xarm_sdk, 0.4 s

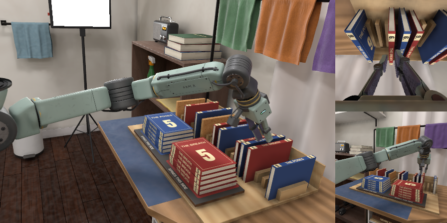R 949 -202 170, 57 0 -82, 0 100 0, 19. Base. Camera 339 -748 526, 42 83 -36, 90 -43 5
arm.set_servo_cartesian([948.7, -202.1, 169.8, 179.9, 35.1, -179.8])
arm.set_gripper_position(133)
base.move(0.0, 0.0, 0.0)

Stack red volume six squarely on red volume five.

arm.set_servo_cartesian([972.7, -200.8, 136.9, 179.9, 35.1, -179.8])
base.move(0.0, 0.1, 0.0)
